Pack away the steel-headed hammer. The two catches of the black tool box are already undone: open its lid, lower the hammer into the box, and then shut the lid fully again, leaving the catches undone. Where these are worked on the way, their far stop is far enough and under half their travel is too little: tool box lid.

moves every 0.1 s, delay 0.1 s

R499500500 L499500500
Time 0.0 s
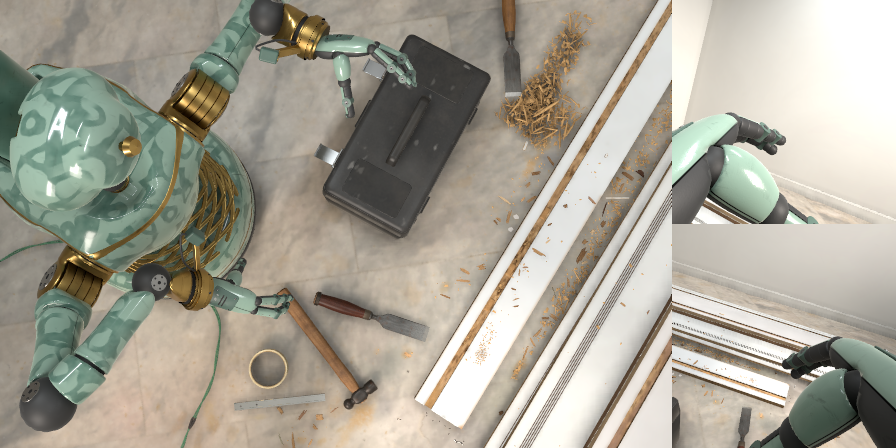C582 R468790269540585534575491435081t513490603i520589604m505590605e400743225 L513745333546532417415542469081t513510603i520411604m505411605e469787394

hold
Li501500500
Lm501500500
Li502500500m502500500
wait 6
Ri501500500
Rm501500500
Ri502500500m502500500
hold
hold
hold
hold
hold
R500503500 L499502500
R500510500e501509500 L499509500e500510500
R499518500e500519500 L499518500e500518500
R499522499e500523500 L499522500e500523500
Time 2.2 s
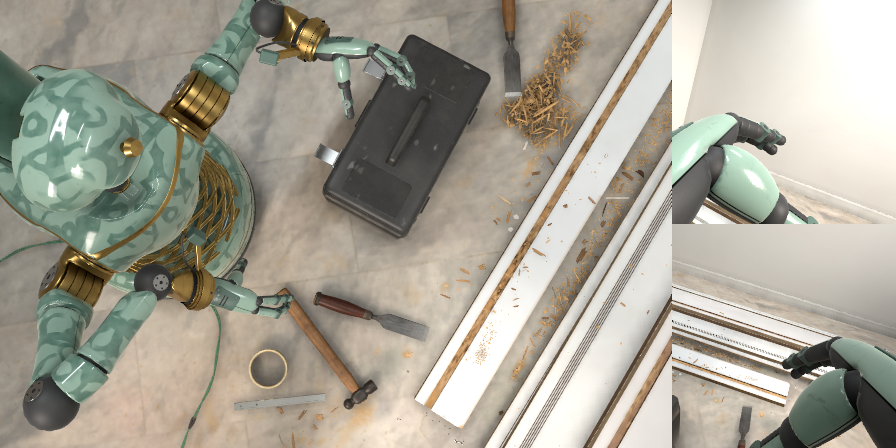C582 R468795269540585534575491435081t513490603i520589604m505590605e400747225 L513750333546532417415542469081t513510603i520411604m505411605e468792394

R499523499e501522500 L499522499e499523500
R499520500e501520500 L499519500e500520500
R499513500e499516501 L499512500e502514499
hold
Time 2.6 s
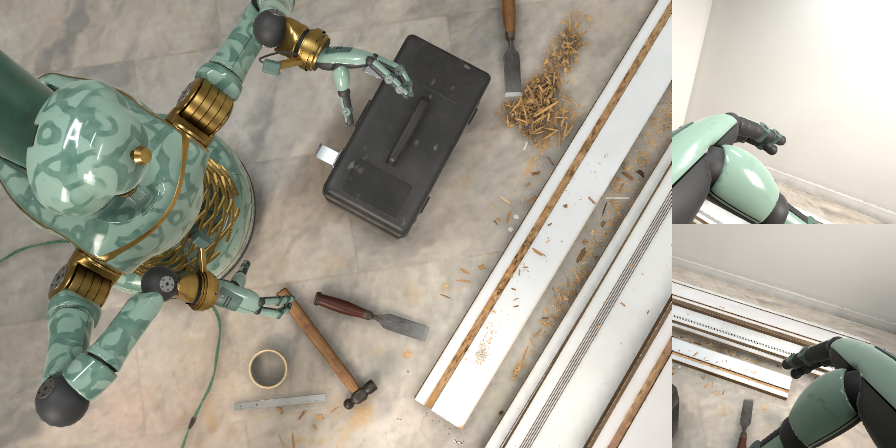C582 R468803268540585534575491435081t513490603i520589604m505590605e400755225 L513758333546532417415542469081t513510603i520411604m505411605e469800394

hold
hold
hold
hold
R504508496497497501500t500506501i500491501m500493500 L502503495497500501500t500494501i500509501m500507500
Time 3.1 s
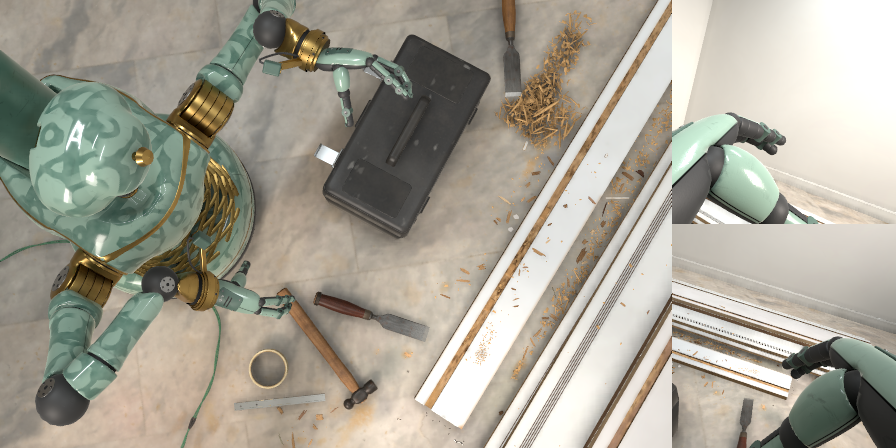C582 R468803268540585534575491435081t513490603i520589604m505590605e400756225 L513758333546532417415542469081t513510603i520411604m505411605e469800394

R509517491494493502500t500511501i500486501m500488500 L506507490493499503500t500489501i500514501m500512500
R513526486491490503500t500513501i500487500m500488500 L511512486489499505500t500487501i500513500m500512500
R516533483488487504500t500505500i500496500m500494500 L514515483486499506500t500488500i500511500m500512500
R518538481487485504500t500504500i500498500m500495500 L517520481482499508500t500489500i500512500m500512500
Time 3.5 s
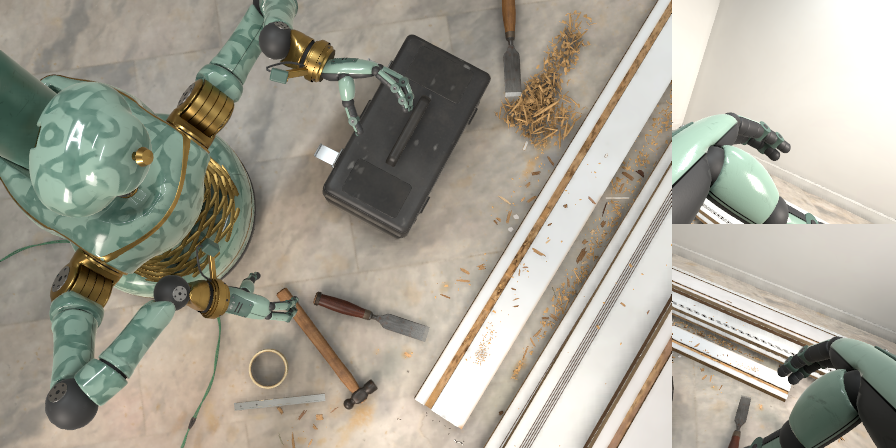C582 R472812264533590529583487446063t513501605i520575605m505578605e405761222 L517761328546524414413533463062t513499605i520426605m505423605e469800394

R519542479486484504500t500503500i500497500m500498500 L519525480479500510500t500488500i500512500m500512500
R519544477485484504500t500511500i500493500m500495500 L519532483477501511500t500488500i500512500m500512500
R518544477484485503500t500503500i500499500m500498500 L517538488476503511500t500489500i500505500m500512500
R517544478485485503500t500499500i500502500m500499500e519525496 L512545497475505512500t500491500i500505500m500505500
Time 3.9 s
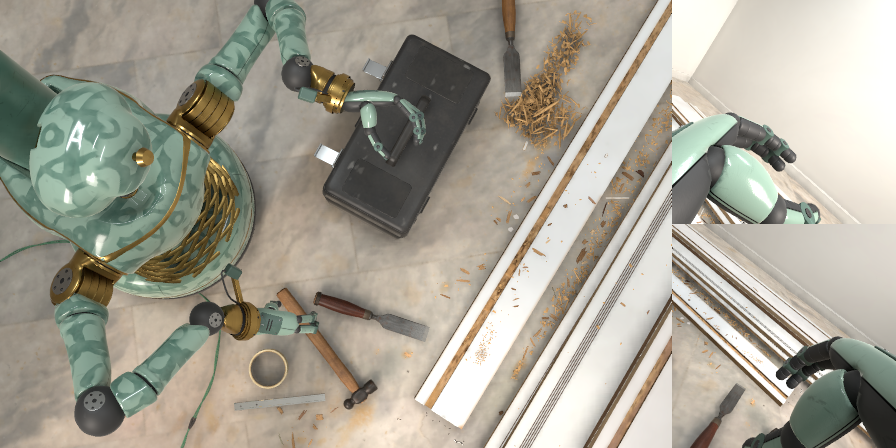C582 R480831254521597516594485471052t513508605i520571605m505574605e413770220 L525773320543502410410506457033t513485605i520440605m505438605e468803394

R516545478485484503500e519526498 L507550506476506513500t500497500i500504500m500505500
R515545477485484502500t500498500 L501554515477507515500t500499500i500501500m500501500
R514545477485484502500 L496556522479508516500t500494499i500503499m500505499
R513545477484484502500 L491555528482507517500t500497500i500501500m500501500
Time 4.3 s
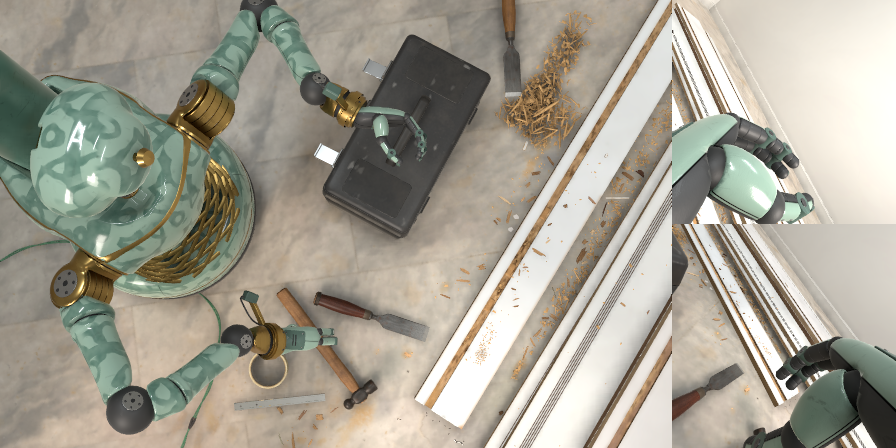C582 R486848245515599500599485495056t513505605i520573605m505573605e419778219 L528792323537480409408477468024t513480605i520443605m505443605e459814395

R512545477484484502500 L485552532485506518500t500495499i500503500m500503499
R512544477485484502500 L479547535487505519500t500501500i500500501m500499500
R511543478485484502500 L476543536489504520500
R509539480486486501500 L472540537492502520500i500499500
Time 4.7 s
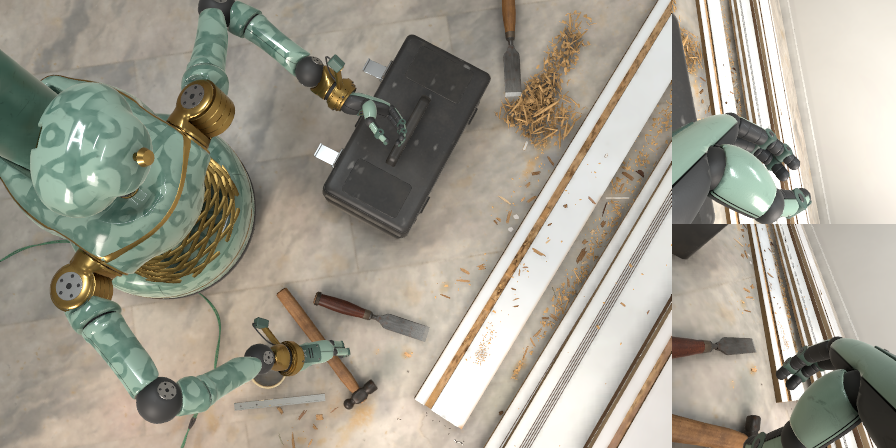C582 R492869234514597480597491522056t513505605i520573605m505573605e427790222 L521815337536468413417446485017t513475604i520445605m505446605e439814399

R508534484489488501500 L469538537493501521500
R506529488492492501500 L468538537494499523500
R504525492495495500500 L469538536495497525500
R503519495 L473538531495494526500
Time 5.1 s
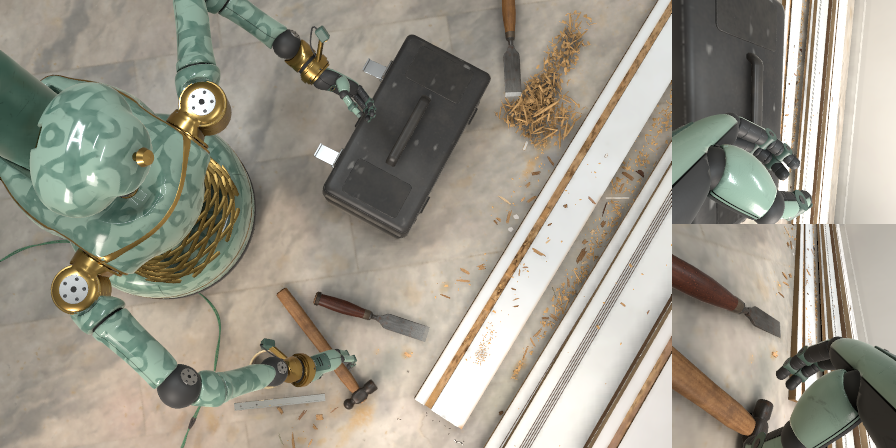C582 R496886226516592466591499542056t513505605i520573605m505573605e431806227 L507835356548473417443418494020t513477604i520444606m505444605e431793401

R501514498 L479539524496492527500
R500507499 L488539516497490526500
L496538510497488524500
L502536504498488521500
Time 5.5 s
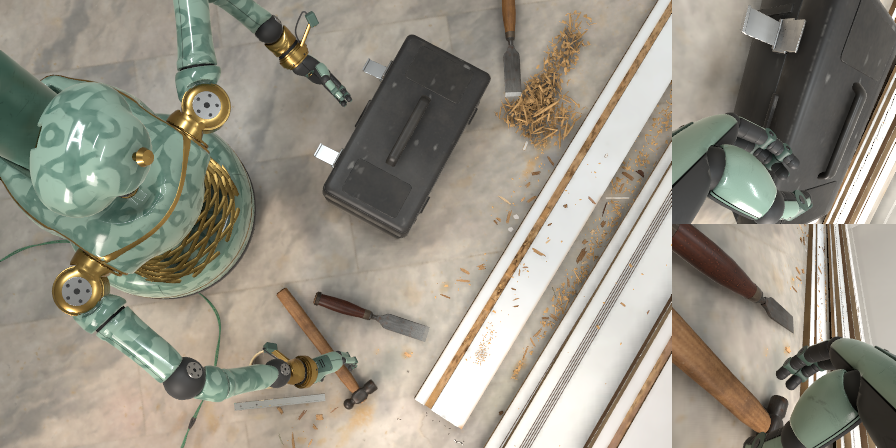C582 R496891225517592465590500543056t513505605i520573605m505573605e431810228 L500851366565488425475403494020t513477604i520444606m505444605e434789401

L505534501499490517500
L504532500499493512500
L503529500500495507500
L502522499500497504500
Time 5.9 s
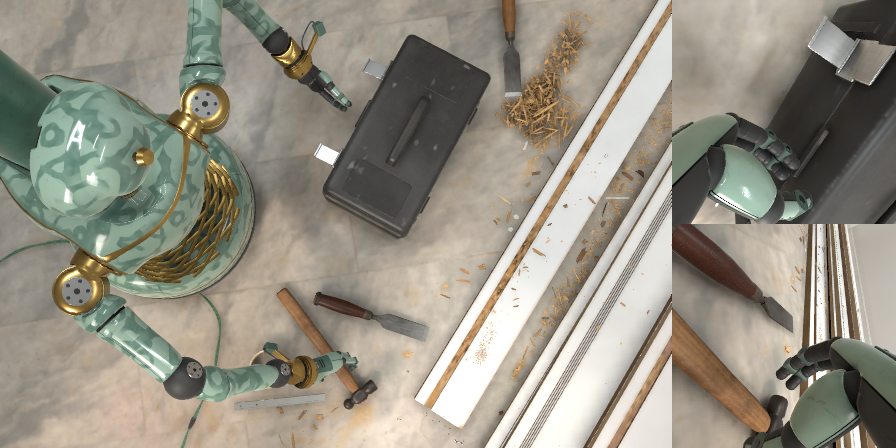C582 R496891225517592465590500543056t513505605i520573605m505573605e431810228 L502868367577505436503400496020t513477604i520444606m505444605e441798401

L500515499
L500507500
hold
L500500500
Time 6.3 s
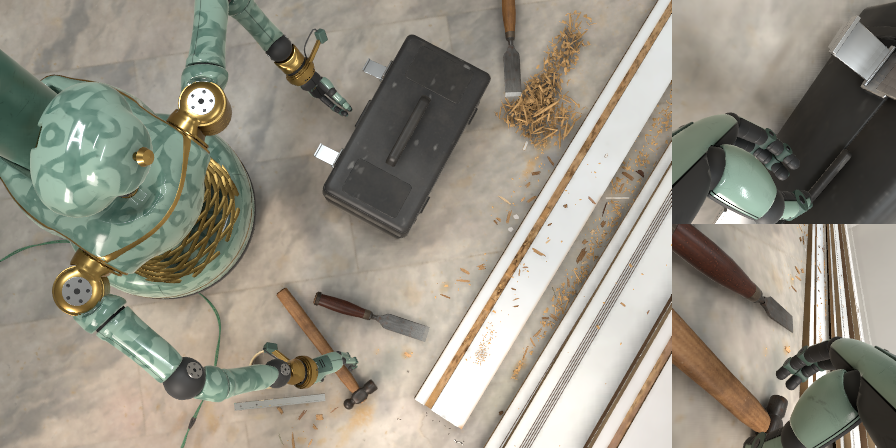C582 R496891225517592465590499543056t513505605i520573605m505573605e431810228 L503874367578507437505400496020t513477604i520444606m505444605e442801401

hold
L501500500
L507501500
L513503499
L514502496
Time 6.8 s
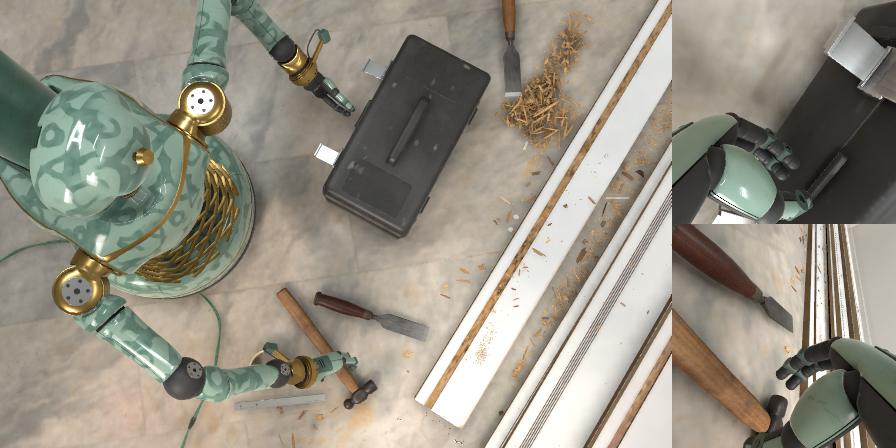C582 R496891225517592465590500543056t513505605i520573605m505573605e431810228 L506875367578507437505400496020t513477604i520444606m505444605e445802401

L512500495
L509499495
L506498496
L504494498
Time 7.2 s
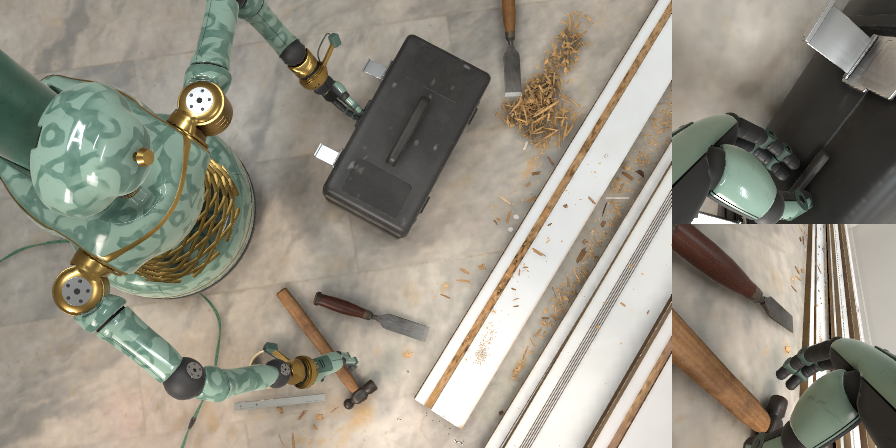C582 R496891225517592465590500543056t513505605i520573605m505573605e431810228 L510875365578507437506400495020t513477604i520444605m505444605e447803401

L502488499
L501482498
R500500500 L502478498500500500500
L504472497501499500500i500504499
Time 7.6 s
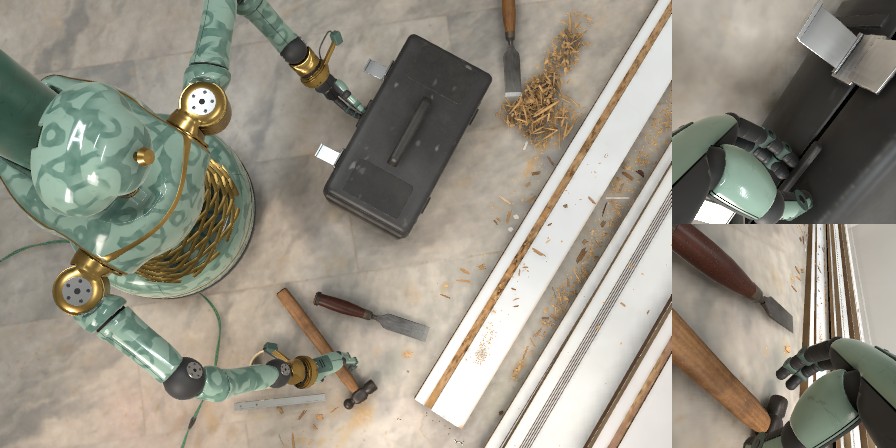C582 R496891225517592465590499543056t513505605i520573605m505573605e431810228 L510868365578508438506400495022t513477604i520442606m505443605e447798401

L506467496501498500500
L509462493500496500500i500504499m500502500
L512460492499493499500
L515460490499492498500
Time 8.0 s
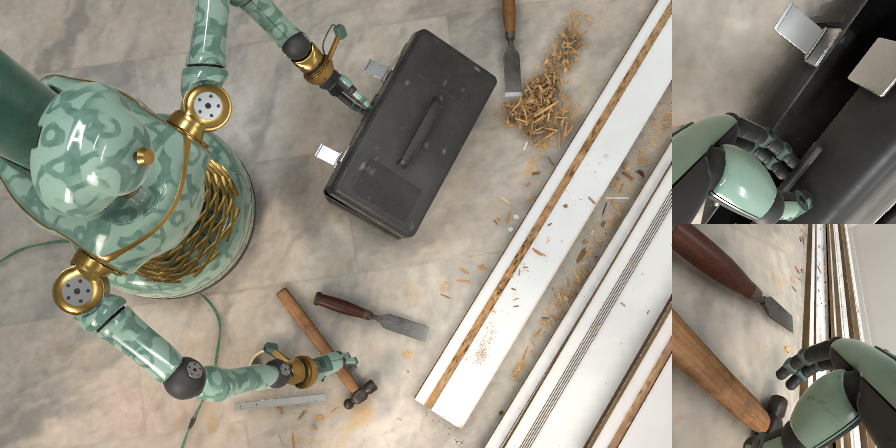C582 R496891225517592465590499543056t513505605i520573605m505573605e431811228 L514853362582509443508400495020t513477604i520444605m505444605e444788401

L518462489499493498500i499502500m500501500
L519468488498494498500
L519475488498494497500
L519482488498494495500
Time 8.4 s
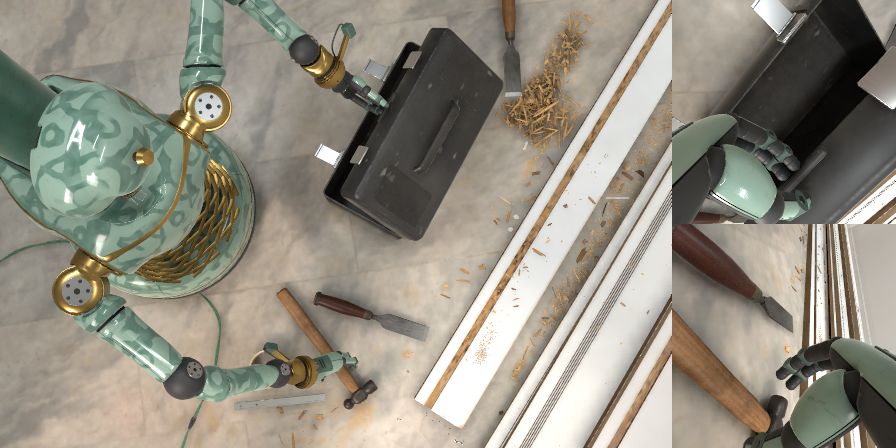C582 R496891225517592465590500543056t513505605i520573605m505573605e431811228 L522839358587507451506400497019t513477604i520446605m505445605e444788401

L519486489498496495500
L518487489498497497500i500499500
L516489490499498498500m500499500
L510493495
